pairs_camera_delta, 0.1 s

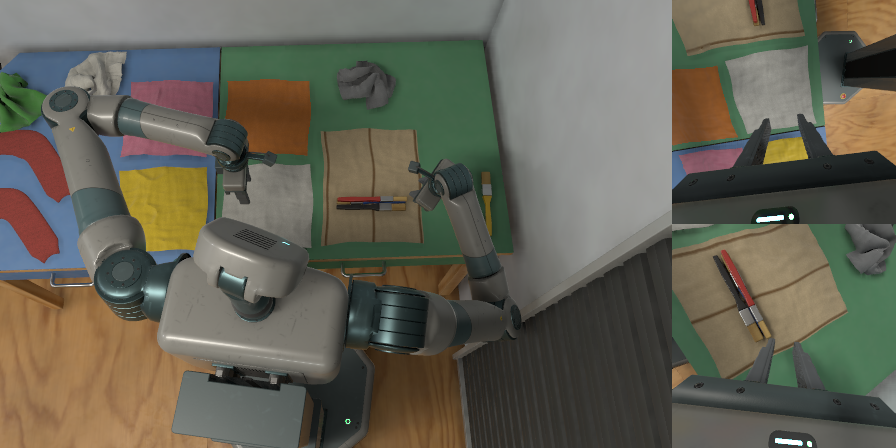R 226 -97 1593, -17 0 99, 57 -81 10, 34. L -226 -87 1458, 0 34 94, 0 94 -34, 50. Base. Camera 2357, 1 -34 -94

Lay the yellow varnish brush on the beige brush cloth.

R: position x=+32 y=+0 z=+0 rotation rx=+0.5 ry=+1.8 rz=+9.1 | L: position x=+0 y=+0 z=+0 | base forward=+0 left=+0 turn_left=+0.0
